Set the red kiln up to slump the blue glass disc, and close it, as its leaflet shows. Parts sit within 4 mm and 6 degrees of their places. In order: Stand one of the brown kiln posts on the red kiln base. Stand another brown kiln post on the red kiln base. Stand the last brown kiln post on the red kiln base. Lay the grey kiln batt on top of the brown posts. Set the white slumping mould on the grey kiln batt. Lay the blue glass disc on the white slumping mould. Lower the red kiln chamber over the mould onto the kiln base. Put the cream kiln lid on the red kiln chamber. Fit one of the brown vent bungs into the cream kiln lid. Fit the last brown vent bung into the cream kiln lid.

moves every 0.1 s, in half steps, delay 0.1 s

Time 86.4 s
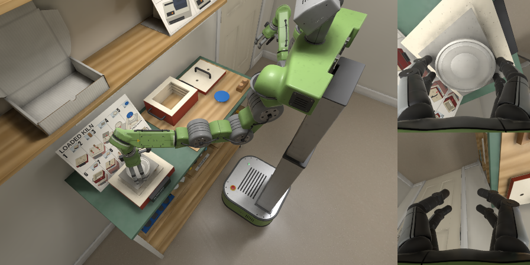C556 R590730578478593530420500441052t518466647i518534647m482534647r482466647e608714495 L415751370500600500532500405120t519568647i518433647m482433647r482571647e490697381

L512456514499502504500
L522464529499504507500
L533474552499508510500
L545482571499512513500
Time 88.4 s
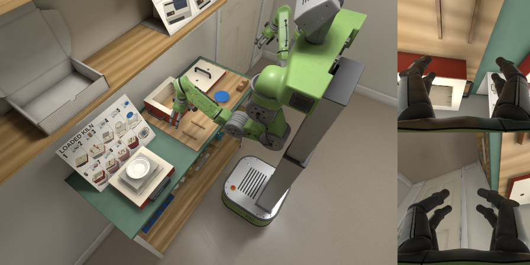C556 R591730578478593530420500441052t518466647i518534647m482534647r482466647e608714495 L465751451486599508447500415121t519568647i518432647m482433647r482568647e534713404

L572516581500536497500
L575516578500536497500
L578516578501536499500
L578516578501534499500
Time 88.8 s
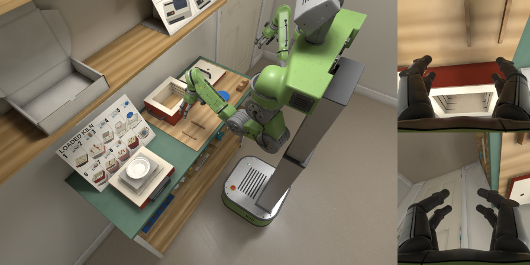C556 R591730578478593530420500441052t518466647i518534647m482534647r482466647e608714495 L481755468490599510427499432121t519568647i518432647m482433647r482568647e537715408

L578516578501534499500
L578516575501532499500
L579518574501530499500
L579518574500528497500
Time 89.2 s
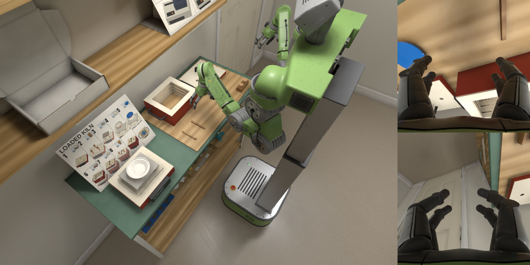C556 R591730578478593530420500441052t518466647i518534647m482534647r482466647e608714495 L499759487493599512412499453121t519568647i518432647m482433647r482568647e539716414

L580522572497526497500
L578524569494522497500
L572526561494518497500
L563524550493516496500
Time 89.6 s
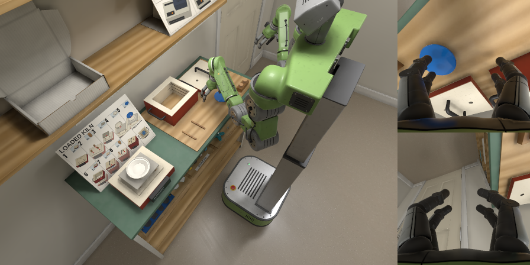C556 R591730578478593530420500441052t518466647i518534647m482534647r482466647e608714495 L513763500496600509406499467121t519568647i518432647m482433647r482568647e541715424

L550522534491512494500
L537518522491506494500
L524514509494504497500
L514508503496502499500
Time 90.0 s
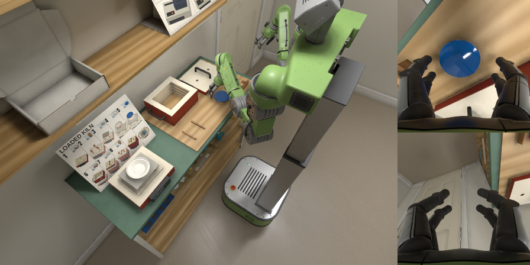C556 R591730578477593530420500441052t518466647i518534647m482534647r482466647e608714495 L523768507500600502403500474121t519568647i518432647m482433647r482568647e542713431

hold
hold
hold
Le499522507
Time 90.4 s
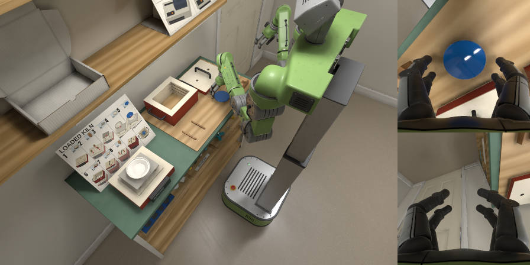C556 R591730578477593530420500441052t518466647i518534647m482534647r482466647e608714495 L524769508500600501403500475121t519568647i518432647m482433647r482568647e542713432

Le499522507
hold
hold
Le500510506
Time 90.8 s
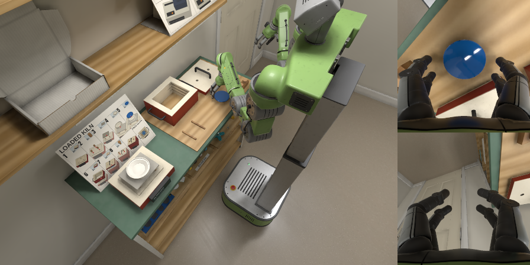C556 R591730578477593530420500441052t518466647i518534647m482534647r482466647e608714495 L524769508500600501403500475121t519568647i518432647m482433647r482568647e542714432

Le500510506
Le500510506
Le500510506
Le500510506
Le500510506
Le500510506
Le500510506
hold
L499500496
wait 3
L500514494t500495500i500504500m500503500r500495500e500496500
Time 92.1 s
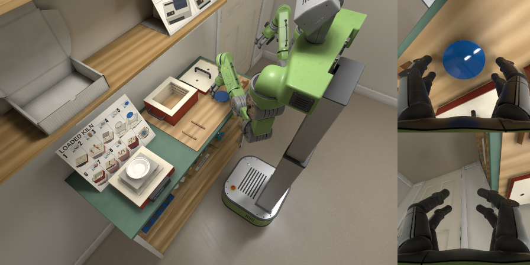C556 R591730578477593530420500441052t518466647i518534647m482534647r482466647e608714495 L524769507500600501403500475121t519568647i518432647m482433647r482568647e542714432

L500528494
L500532494497502500500i500504500m500503500r500495500
L499524496t500498500i500503500m500503500
L500512497500500500500t500501500i500501500m500500499
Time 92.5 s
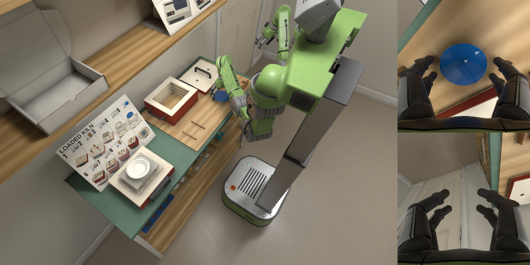C556 R591730578477593530420500441052t518466647i518534647m482534647r482466647e608714495 L524775507500600499403500476109t519563647i518437647m482437647r482562647e542715432

Lt500494502i500511502m500510502r500488502
L501500496t500499500i500501500m500500499r500499500
Lt500496501i500506501m500506501r500494501
Lt500501499i500497499m500498499r500502499
